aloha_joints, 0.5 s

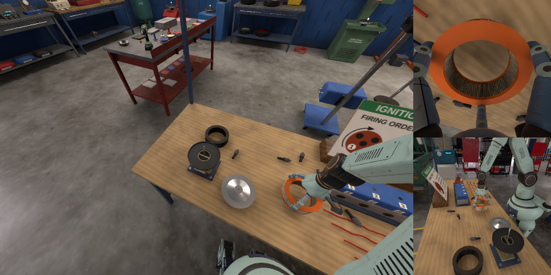R joints 19 19 130 6 24 -114, 336 -122 78, 1 0 -100, 1 100 0, 142, tips 0 -82 145, 69 38 146, -70 38 146. Torso joints 284. Base. Camera 45 231 709, 60 17 -78, 27 -96 0
[0.332, 0.338, 2.261, 0.107, 0.410, -1.990, 1.00, 0.000, -0.082, 0.145, 0.069, 0.038, 0.146, -0.070, 0.038, 0.146, 0.284, 0.000, 0.000, 0.000]

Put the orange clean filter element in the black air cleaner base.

[0.080, 0.148, 2.258, 0.016, 0.598, -1.656, 0.91, 0.000, -0.059, 0.151, 0.032, 0.019, 0.150, -0.032, 0.017, 0.150, 0.284, 0.000, 0.000, 0.000]
